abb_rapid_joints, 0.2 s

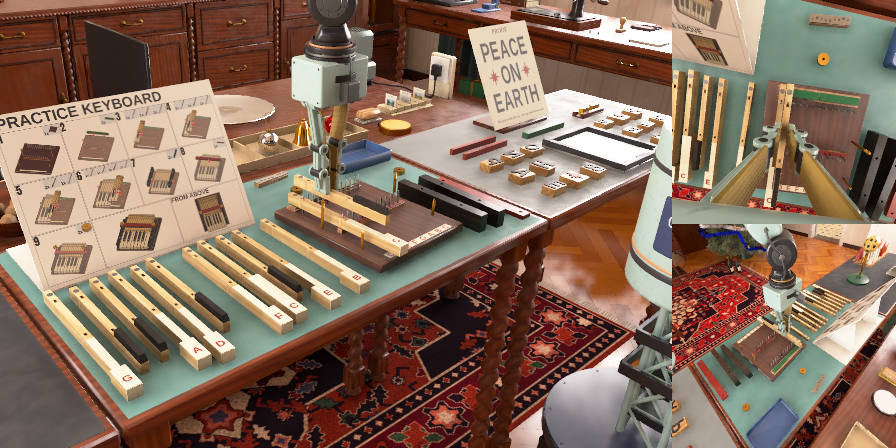R joints 41 45 103 0 32 45, 614 -511 107, 0 0 -100, -100 -6 0, 11. Torso joints 166. Base. Camera 1409 386 624, -60 -66 -45, -75 66 3
MoveAbsJ [41.2,45.0,103.4,0.1,31.6,45.1], vmax, fine, tool0;
g_MoveTo 11.2;
Set_torso [166.3];
Set_base [0.0,0.0,0.0];

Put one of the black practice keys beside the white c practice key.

MoveAbsJ [41.3,45.3,103.4,0.2,31.3,45.0], vmax, fine, tool0;
g_MoveTo 0.0;
